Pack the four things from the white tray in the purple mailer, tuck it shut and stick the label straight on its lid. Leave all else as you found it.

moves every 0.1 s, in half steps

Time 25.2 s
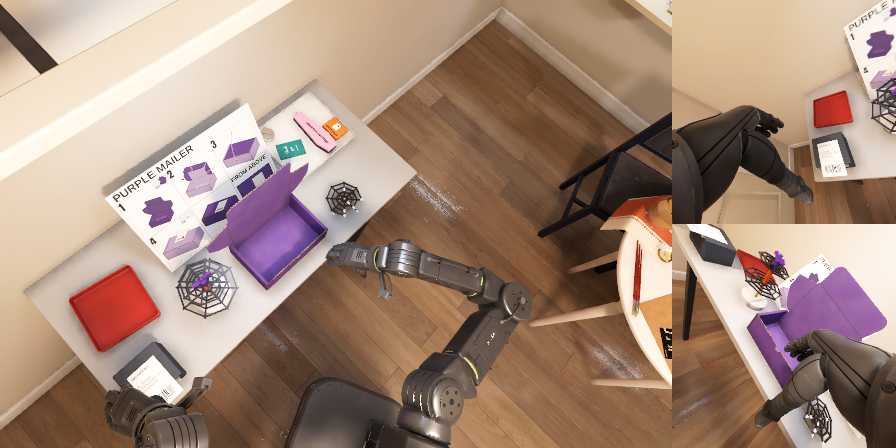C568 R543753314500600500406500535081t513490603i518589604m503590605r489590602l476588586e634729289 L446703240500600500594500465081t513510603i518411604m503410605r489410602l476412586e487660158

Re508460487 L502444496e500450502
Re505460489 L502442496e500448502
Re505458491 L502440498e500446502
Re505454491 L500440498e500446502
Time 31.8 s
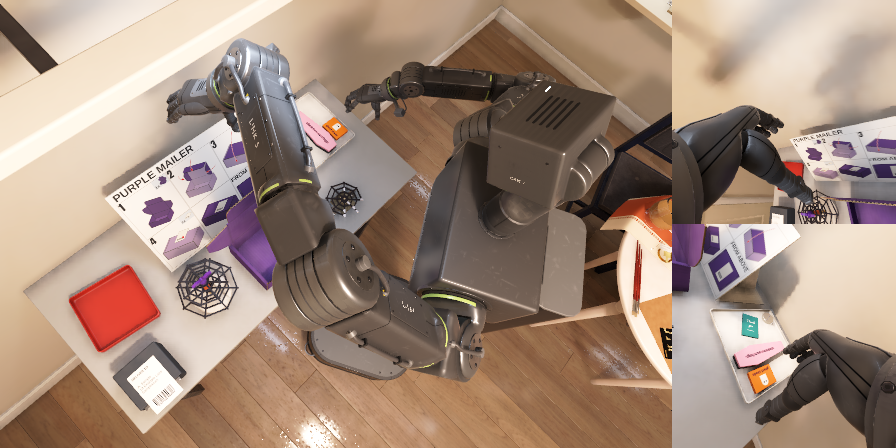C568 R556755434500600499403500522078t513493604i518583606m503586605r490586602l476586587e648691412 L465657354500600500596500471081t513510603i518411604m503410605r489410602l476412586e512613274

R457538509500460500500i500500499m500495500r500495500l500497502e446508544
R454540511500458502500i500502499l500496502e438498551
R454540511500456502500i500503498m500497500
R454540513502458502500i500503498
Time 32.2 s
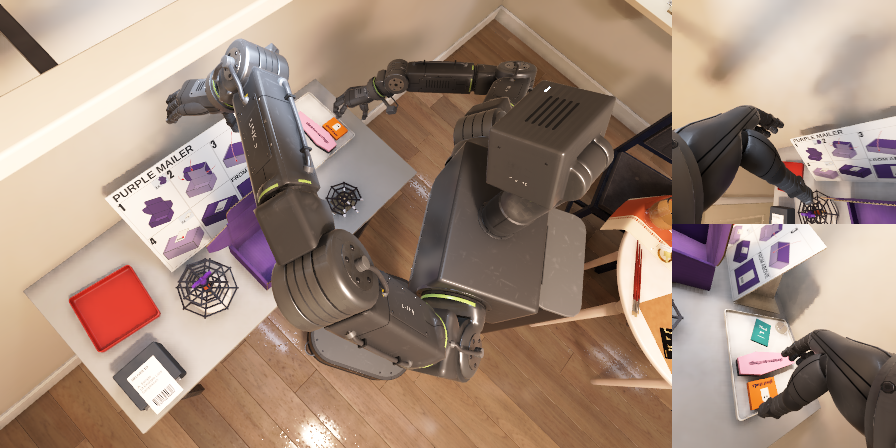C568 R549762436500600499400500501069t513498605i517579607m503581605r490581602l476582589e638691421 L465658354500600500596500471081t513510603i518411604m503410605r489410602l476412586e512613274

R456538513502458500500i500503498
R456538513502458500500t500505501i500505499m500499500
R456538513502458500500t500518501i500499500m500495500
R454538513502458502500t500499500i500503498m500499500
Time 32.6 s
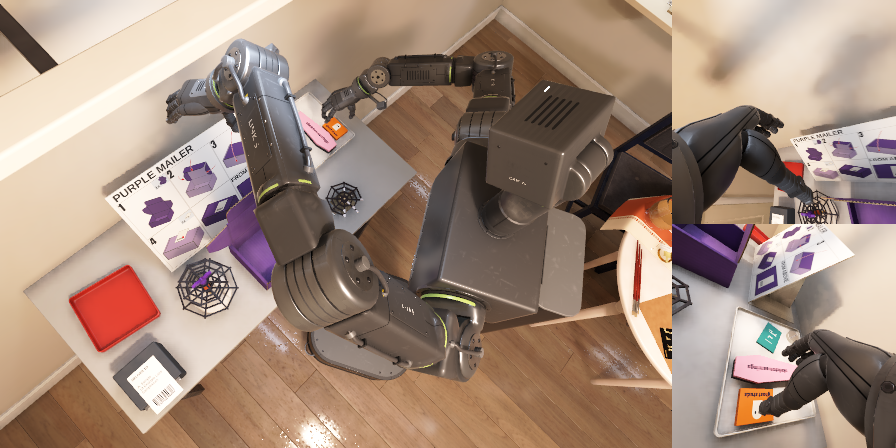C568 R540770438501600500404501473064t513503606i517581607m503579605r490581602l476581590e625694426 L465657354500600500596500471081t513510603i518411604m503410605r489410602l476412586e512613274

R452540510500456502500t500495499m500501500
R451540508500456502500i500501499
R451540508500456500500
R451538508502456500500
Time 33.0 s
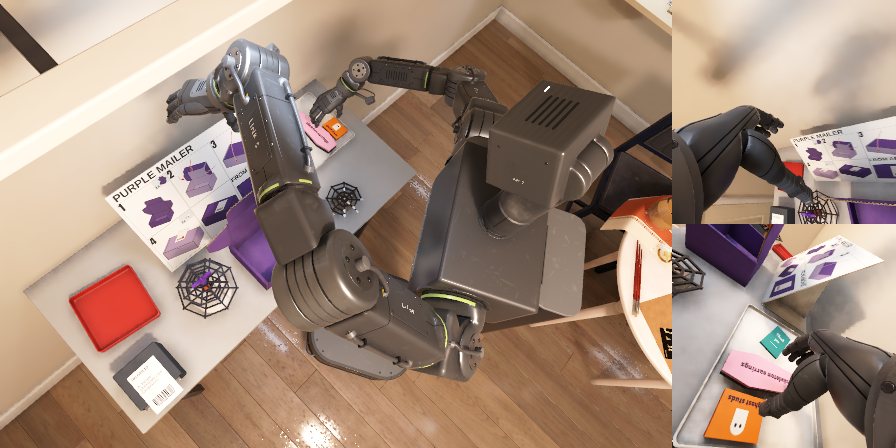C568 R533776440500600499412500452069t513499605i517581605m503580605r490581602l476581590e612706424 L465657354500600500596500471081t513510603i518411604m503410605r489410602l476412586e512613274

R453536508502458500500
R457532507502462502500e398524490
R469524504502472500500
R480514502502482500500
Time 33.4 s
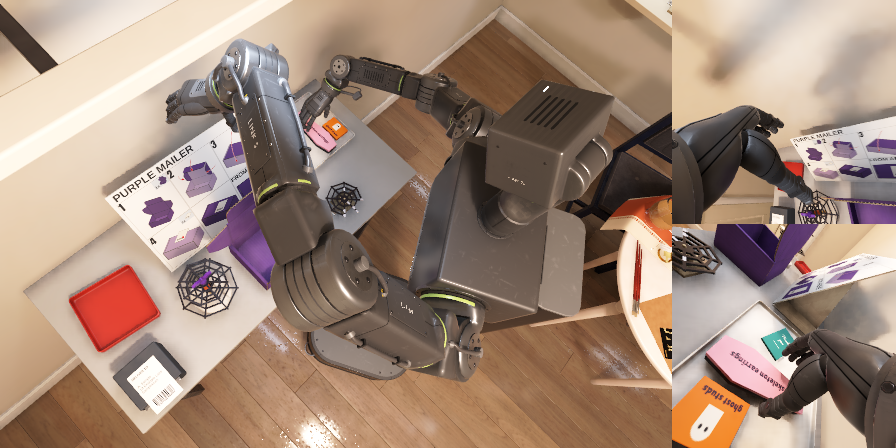C568 R524784442500600499428500431069t513498605i517580606m503580605r490581602l476581590e595712422 L465658354500600500596500471081t513510603i518411604m503410605r489410602l476412586e512613274

hold
hold
hold
hold
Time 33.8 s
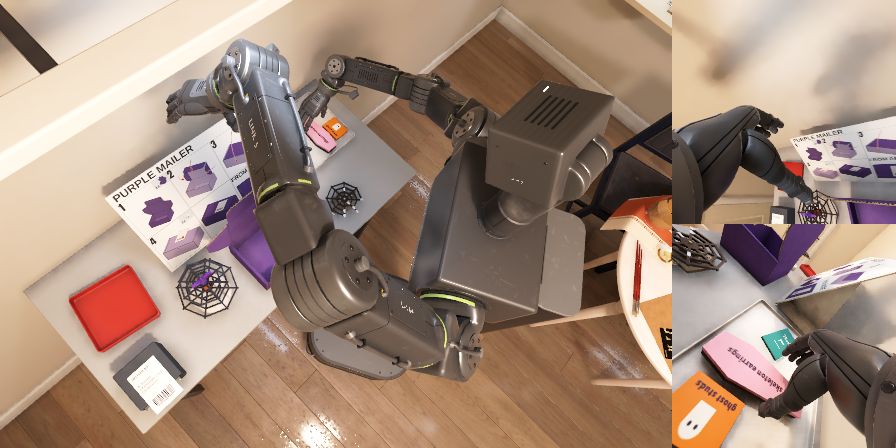C568 R523784443500600500430500428069t513498605i517580606m503580605r490581602l476581590e592712421 L465657354500600500596500471081t513510603i518411604m503410605r489410602l476412586e512613274

R502498498500500500500
hold
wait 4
R502496496
hold
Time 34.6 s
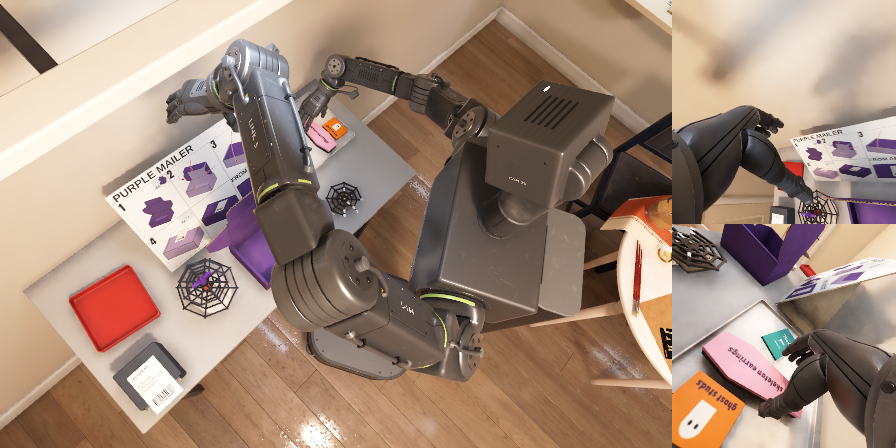C568 R523784443500600500430500428069t513498605i517580606m503580605r490581602l476581590e592712421 L465657354500600500596500471081t513510603i518411604m503410605r489410602l476412586e512613274

hold
hold
R500512498
R498528500
R498542500
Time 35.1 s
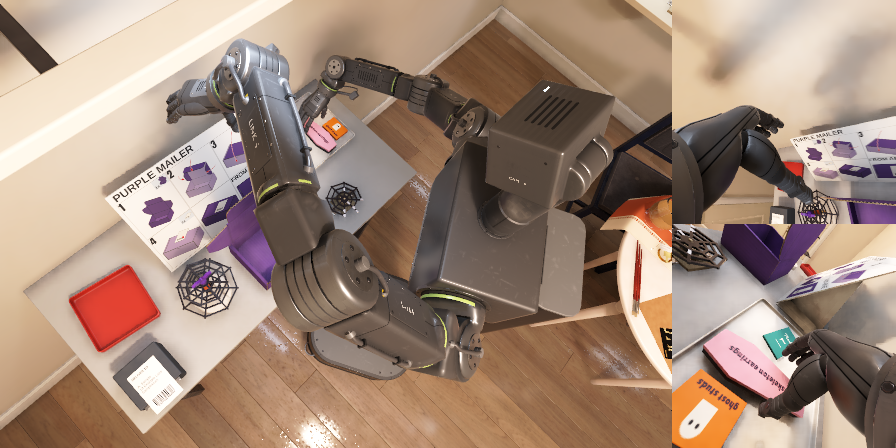C568 R523786443500600500430500428069t513498605i517580606m503580605r490581602l476581590e591713421 L465657354500600500596500471081t513510603i518411604m503410605r489410602l476412586e512613274

R498544500
R500536498
R500526498
hold
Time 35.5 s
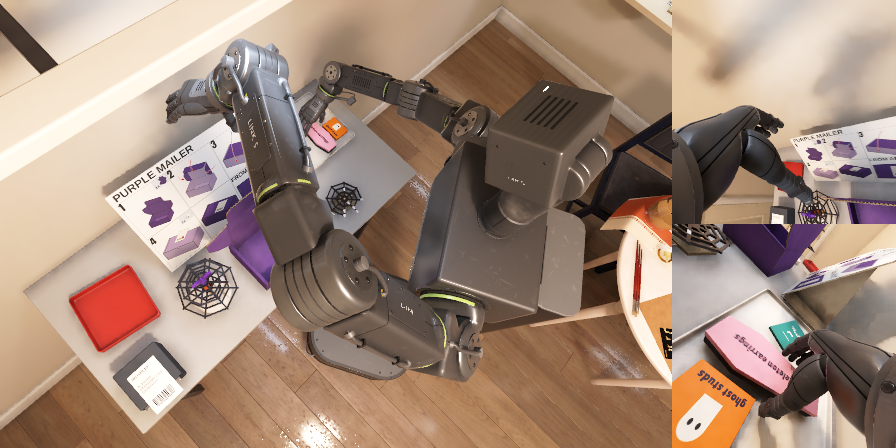C568 R523793443500600499430500428069t513498605i517580606m503580605r490581602l476581590e584715418 L465658354500600500596500471081t513510603i518411604m503410605r489410602l476412586e512613274

hold
hold
hold
Rt500505500i500497500m500495500r500495500l501496502
hold
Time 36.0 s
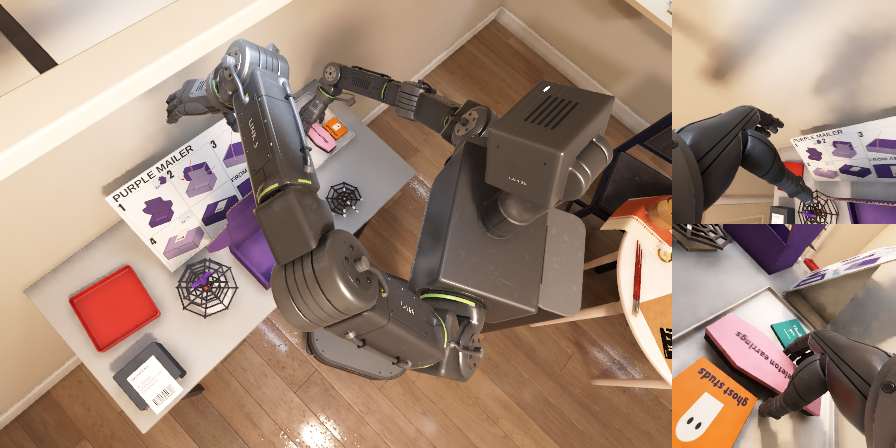C568 R522794443500600500430500428068t513499605i517580606m503579605r490580602l476580590e584715417 L465657354500600500596500471081t513510603i518411604m503410605r489410602l476412586e512613274

Rm500495500r500495500l500496502
R502498496t500504500i501497500m500495500r500495500l500496501
Rt500504500m500495500r500495500l500493501
Rt500504500i500497500m500495500r500495500l500495500
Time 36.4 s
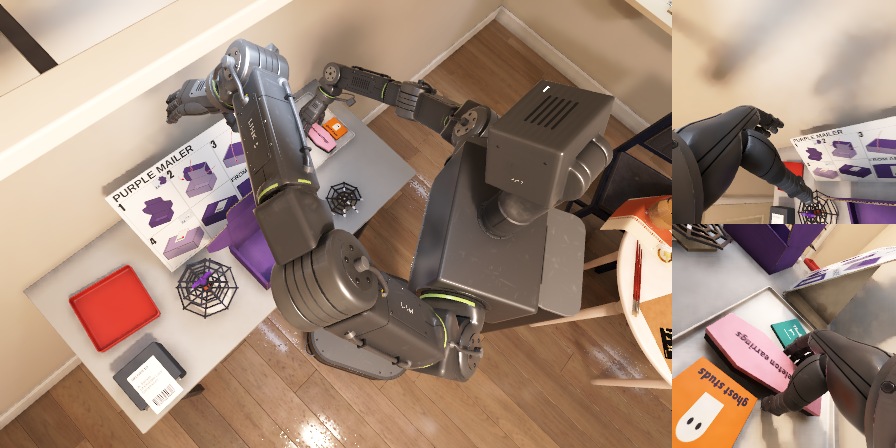C568 R523794443500600500430500428057t513505605i518576606m503572605r490573602l477572593e584715417 L465657354500600500596500471081t513510603i518411604m503410605r489410602l476412586e512613274

Rt500504500i500497500m500495500r500495500l500499499
Rt500504500m500495500r500495500l499502498
Rt500504500i500497500m500495500r500495500l499503498
Rt500504500i500497500m500495500r500495500
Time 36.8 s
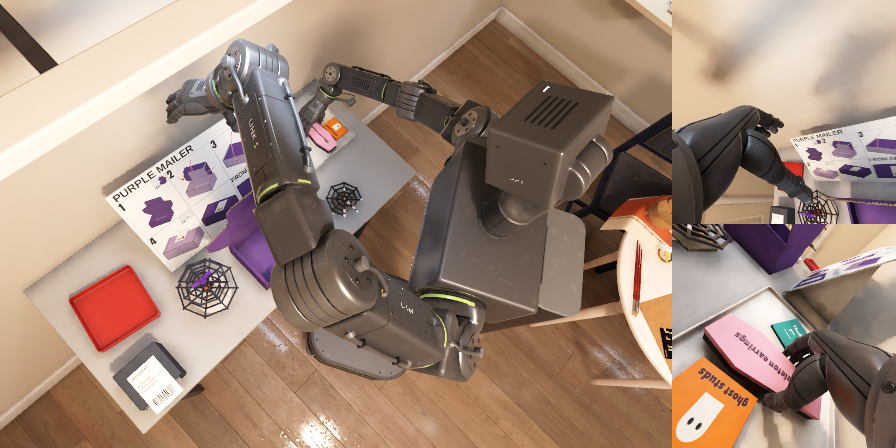C568 R523794443500600500430500428048t513509605i518573606m503567605r490567602l477569592e584715417 L465657354500600500596500471081t513510603i518411604m503410605r489410602l476412586e512613274

Rt500499500m500499500r500495500l500498499
Rt500499500i500497500r500495500l500495500
Ri500497500m500501500r500498500l500494500
Ri500497500r500501500l500494500
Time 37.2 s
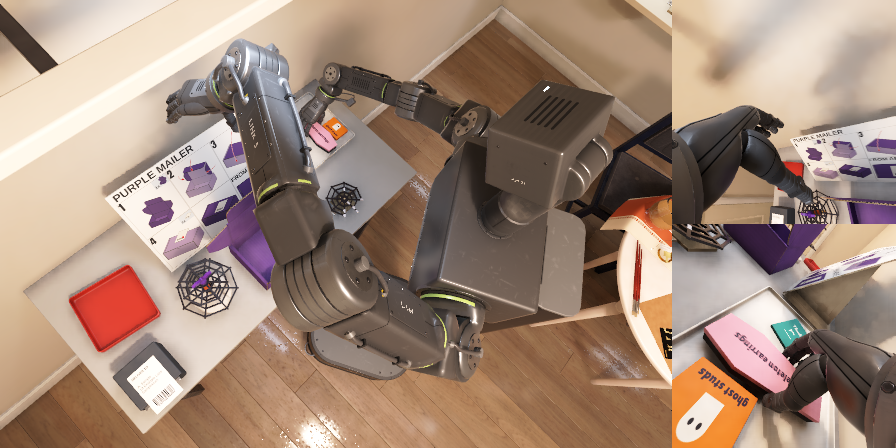C568 R523794443500600500430500428048t513508605i518569606m503566605r490563602l477566592e584715417 L465657354500600500596500471081t513510603i518411604m503410605r489410602l476412586e512613274

Ri500496500l500495500
Ri500495500l500495500
Ri500498500l500495500
Rt500507499i500498499m500498499r500499500l500502500
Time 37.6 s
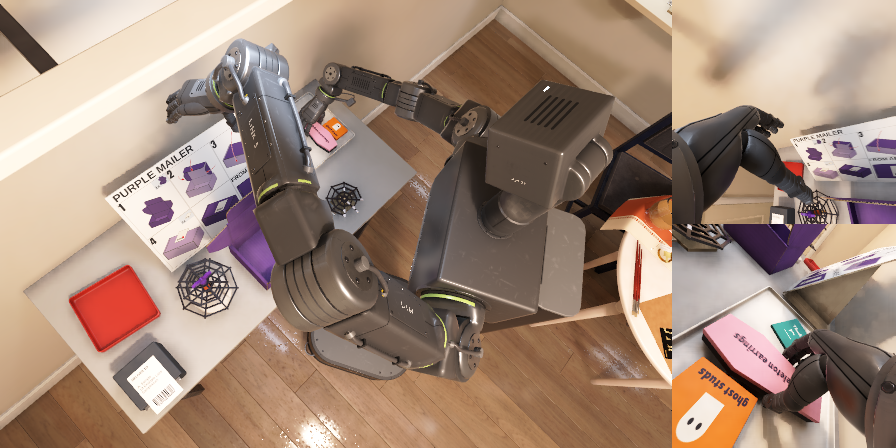C568 R523794443500600500430500428047t513507605i518566606m503567606r490564602l477560592e584715417 L465657354500600500596500471081t513510603i518411604m503410605r489410602l476412586e512613274

Rt500514499i500496499m500496499r500498500
Rt501518498i500493499m500495499
R500490496t501515498i500492499r500497499
R500480498t501516498i500489499m500494499l500499500
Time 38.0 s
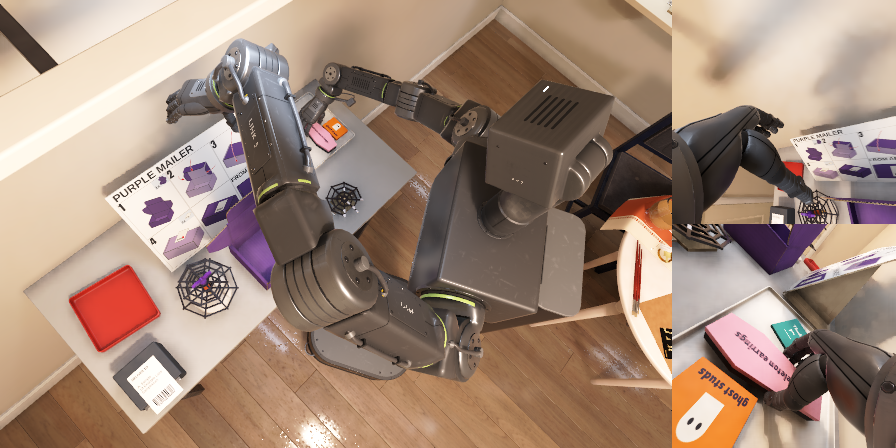C568 R522794443500600500430500428043t513511604i518567605m503566605r489564602l477563592e584715417 L465658354500600500596500471081t513510603i518411604m503410605r489410602l476412586e512613274

R502460496
R505436495500502500500t500515498r500498500
R513426473502510500500l500499500
R525434439502524502500
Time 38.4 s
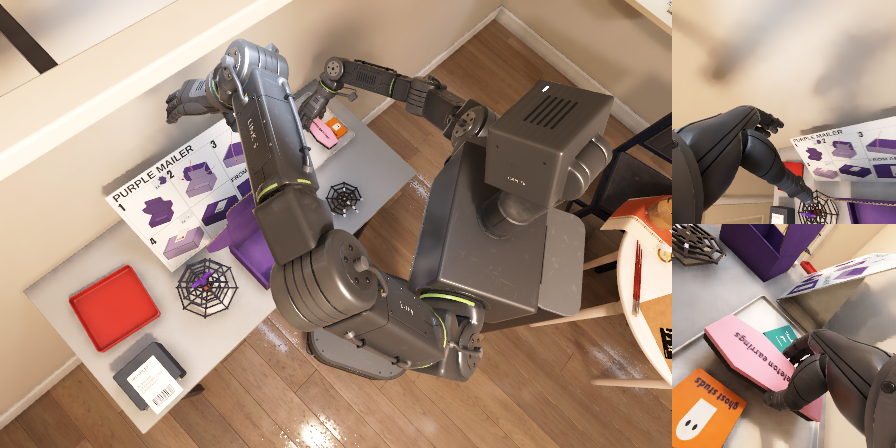C568 R523786442500600501429501430043t513510604i518566606m503565605r489563602l477562592e593713421 L465658354500600500596500471081t513510603i518411604m503410605r489410602l476412586e512613274

R538450402500534502500e633460520
R546462381498542504500
R547468373498544504500
R548472371498546504500
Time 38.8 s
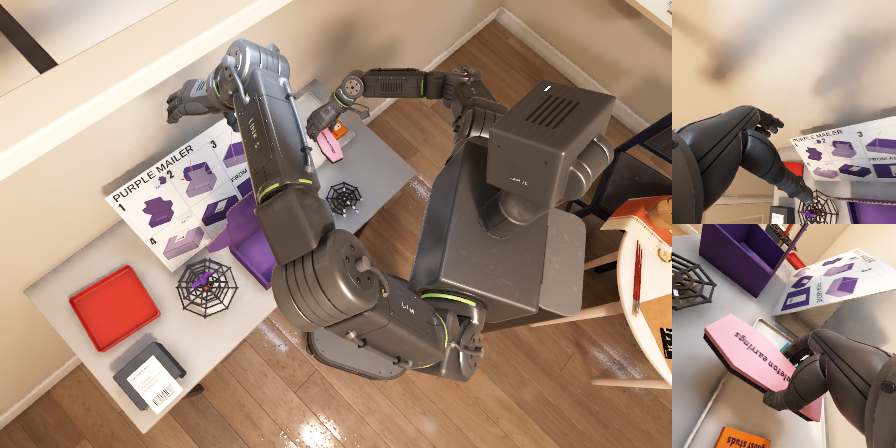C568 R530779426500600502415501447043t513510604i518566606m503565605r489563602l477561592e614704425 L466657354500600500596500471081t513510603i518411604m503410605r489410602l476412586e512613274

R544470368495544505500e572458501
R538470364495542509500e576504467
R530466363495542511500e584556423
R522462368496544514500
